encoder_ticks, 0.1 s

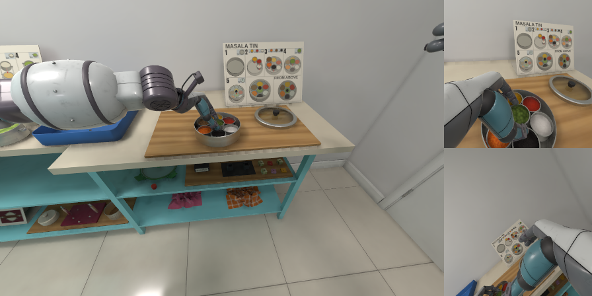R joints 67 65 9 137 -101 62 -83, 593 -227 1213, 29 90 -32, 95 -30 5, 119, tips 21 -14 152, 30 130 154, 6 130 155. L joints 129 66 -93 124 53 -55 104, 752 185 928, 21 -54 -82, -93 -36 0, 31, tips 22 -23 153, 21 -94 155, 9 -55 79. Torso joints 287. Camera 257 22 1244, 73 20 -65, 27 -96 0
2813,2784,2151,3607,900,2757,1103,119,21,-14,152,30,130,154,6,130,155,3514,2795,990,3456,2648,1421,3231,31,22,-23,153,21,-94,155,9,-55,79,287

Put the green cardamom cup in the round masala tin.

2813,2784,2152,3608,900,2757,1103,119,21,-14,152,30,130,154,6,130,155,3514,2795,991,3456,2648,1421,3232,31,22,-22,153,21,-94,155,9,-56,78,287
